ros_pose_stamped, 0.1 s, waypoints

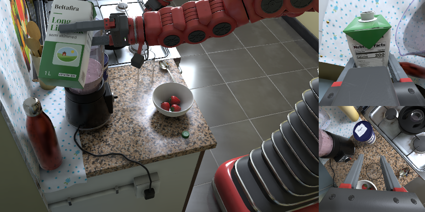R 704 -315 235, 49 -12 -86, -68 -67 -29, 42. L 938 -63 417, 98 -19 -9, -17 -44 -88, 59. Camera 948 553 846, -25 -62 -74, -95 30 7
right_pose: {position: {x: 0.7044, y: -0.3151, z: 0.2348}, orientation: {x: -0.878, y: 0.402, z: -0.256, w: 0.048}}
right_gripper: {position: 0.0422}
left_pose: {position: {x: 0.9381, y: -0.0634, z: 0.4174}, orientation: {x: -0.593, y: 0.442, z: -0.607, w: 0.290}}
left_gripper: {position: 0.0592}

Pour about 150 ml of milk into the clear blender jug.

right_pose: {position: {x: 0.7045, y: -0.3151, z: 0.2348}, orientation: {x: -0.878, y: 0.402, z: -0.255, w: 0.048}}
left_pose: {position: {x: 0.9311, y: -0.0193, z: 0.3874}, orientation: {x: -0.650, y: 0.371, z: -0.636, w: 0.185}}
left_gripper: {position: 0.0492}
